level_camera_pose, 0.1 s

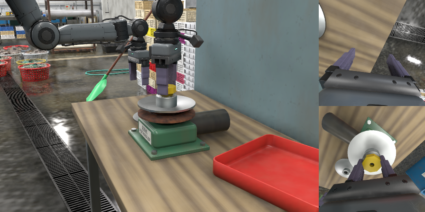R 19 221 872, 0 100 0, -40 0 -92, 47. L -85 299 1322, 0 100 0, -52 0 85, 94. Camera 380, 0 30 95, 100 0 0
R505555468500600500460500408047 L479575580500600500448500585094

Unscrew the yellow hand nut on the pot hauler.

R504555468500600500506500400037
